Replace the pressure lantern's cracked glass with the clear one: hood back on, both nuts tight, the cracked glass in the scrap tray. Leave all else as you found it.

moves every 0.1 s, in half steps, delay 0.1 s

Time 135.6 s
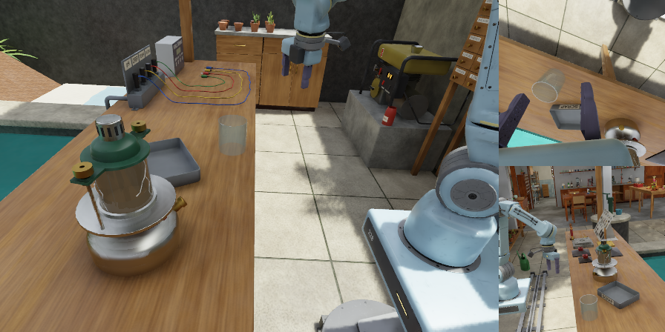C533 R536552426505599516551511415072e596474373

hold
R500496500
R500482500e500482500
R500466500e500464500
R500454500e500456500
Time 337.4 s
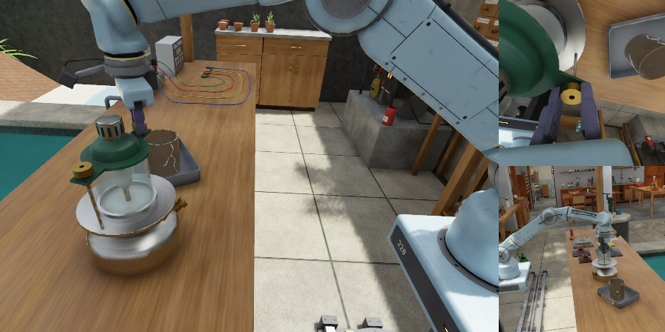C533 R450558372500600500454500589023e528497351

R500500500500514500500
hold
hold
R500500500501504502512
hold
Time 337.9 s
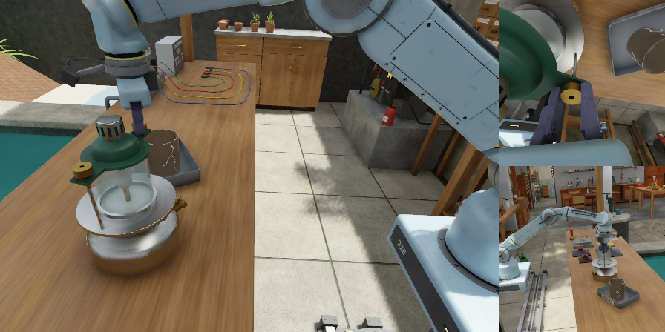C533 R450558372500600500460500592023e528497350

R500500500500504500500
hold
R500496500
R499476503501500502500
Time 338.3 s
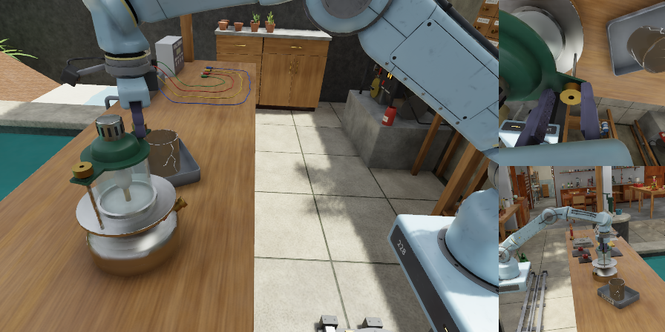C533 R450558372500600500462500593035e528497350

R505452509501500504513
R529436520506500511500
R556434530510500518523
R577444536511500520500
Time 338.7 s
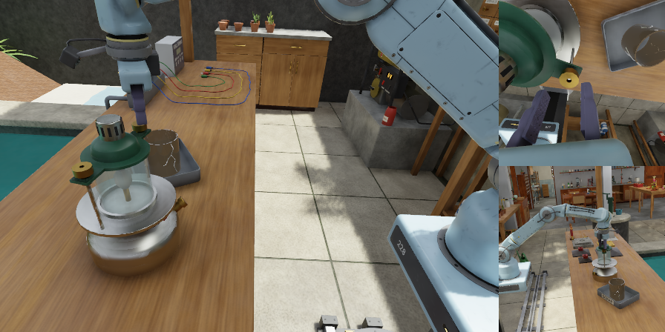C533 R454548375494600503462495592052e537485349

R583460543511500520500
R591466547511500522511
R602462551512502524500
R611460553514502523500
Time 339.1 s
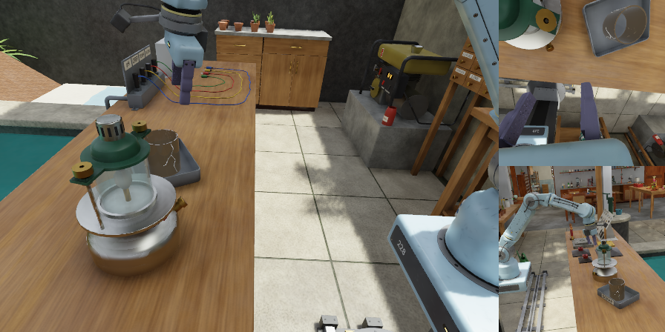C533 R473538385478597511464481591072e560466348

R612466555514500523500
R597474547511500522500
R572484536507500515500
R543494522505500509500
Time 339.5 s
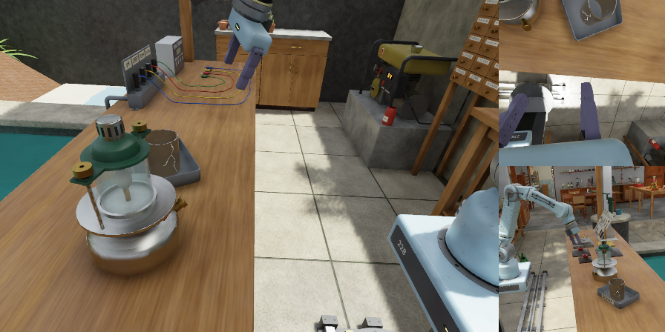C533 R495532395462590520469467589072e581457346

R518498509
hold
hold
hold
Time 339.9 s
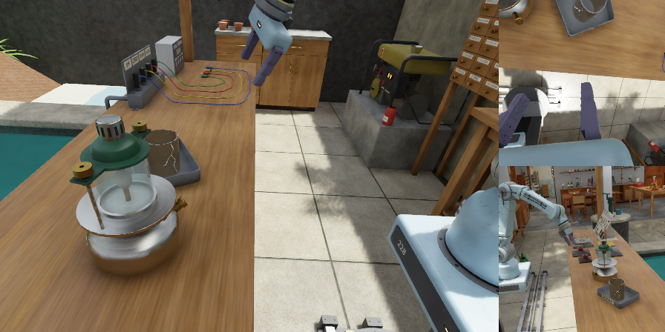C533 R499531397460589521470465589072e583456346

hold
R500500500
hold
hold
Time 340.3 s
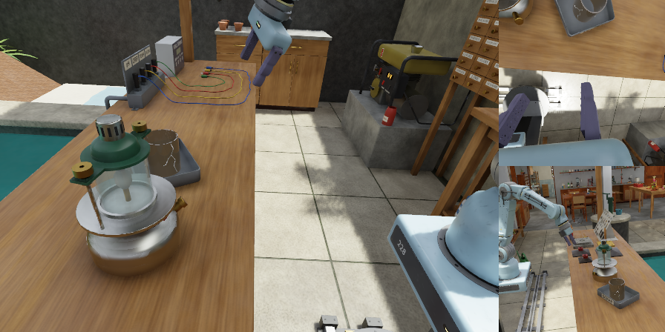C533 R499531397460589521470465589072e583456346

hold
hold
hold
hold
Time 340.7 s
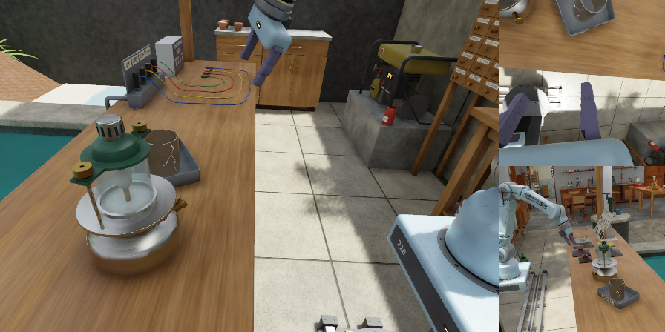C533 R499531397460589521470465589072e583456346

done
